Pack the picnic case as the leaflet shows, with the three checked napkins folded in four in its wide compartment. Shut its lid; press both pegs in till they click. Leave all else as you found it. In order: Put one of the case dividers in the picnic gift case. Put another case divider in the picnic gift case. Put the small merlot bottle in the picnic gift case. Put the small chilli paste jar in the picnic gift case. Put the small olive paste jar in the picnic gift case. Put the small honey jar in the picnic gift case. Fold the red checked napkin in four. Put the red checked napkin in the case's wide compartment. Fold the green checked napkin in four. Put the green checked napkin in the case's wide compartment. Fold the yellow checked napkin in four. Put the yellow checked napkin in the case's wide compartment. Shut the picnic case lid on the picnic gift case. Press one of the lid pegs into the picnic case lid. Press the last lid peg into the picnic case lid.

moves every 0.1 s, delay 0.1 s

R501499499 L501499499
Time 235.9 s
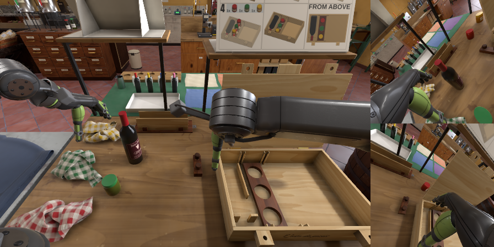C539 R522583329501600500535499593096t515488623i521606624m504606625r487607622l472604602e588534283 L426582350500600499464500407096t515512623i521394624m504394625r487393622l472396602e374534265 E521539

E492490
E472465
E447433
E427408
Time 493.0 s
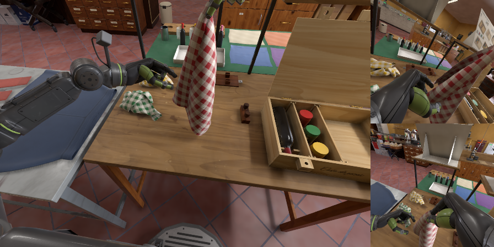C550 R511525353450587503505500600000t516543625i516552626m507545563r490543556l478542551e592523293 L488574356590542486485499401025t515481625i515425625m506457574r490460566l479460559e385573290 E508550

L481505502500500498500
L475507502500500497500
L472508503500500497500
L473508503500500497500
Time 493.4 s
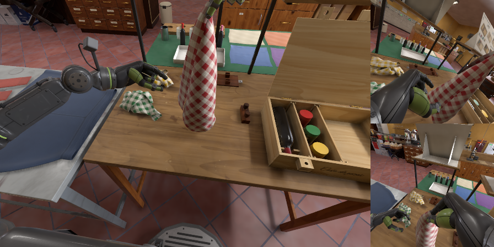C550 R511525353450587503505500600000t516543625i516552626m507545563r490543556l478542551e592523293 L478577358591539486485500401025t515481625i515425625m506457574r490460566l479460559e381573285 E508550

L473508503499500497500
L475508503499500497500
L480506502500500498500
L489503500
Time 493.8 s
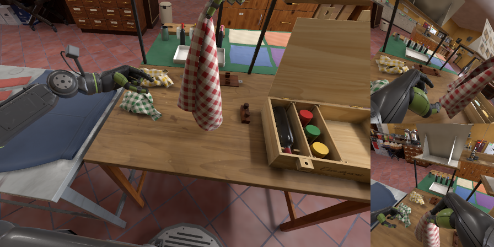C550 R511525353450587503505500600000t516543625i516552626m507545563r490543556l478542551e592523293 L467581360593535487486499401025t515481625i515425625m506457574r490460566l479460559e378575279 E508550

L496500499
L499499499500500500500
hold
L501499499
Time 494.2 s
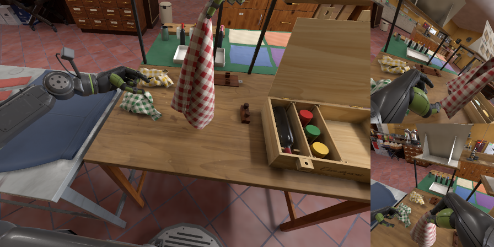C550 R511525353450587503505500600000t516543625i516552626m507545563r490543556l478542551e592523293 L464581360593534486486500401025t515481625i515425625m506457574r490460566l479460559e377575277 E508550

hold
hold
hold
hold
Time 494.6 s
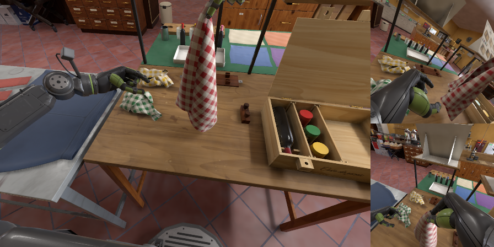C550 R511525353450587503505500600000t516543625i516552626m507545563r490543556l478542551e592523293 L464581360593534486486499401025t515481625i515425625m506457574r490460566l479460559e377575277 E508550

hold
hold
hold
hold
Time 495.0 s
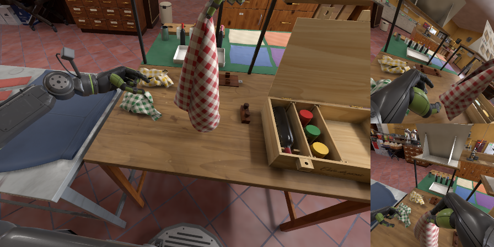C550 R511525353450587503505500600000t516543625i516552626m507545563r490543556l478542551e592523293 L464581360593534486486499401025t515481625i515425625m506457574r490460566l479460559e377575277 E508550

hold
hold
hold
hold
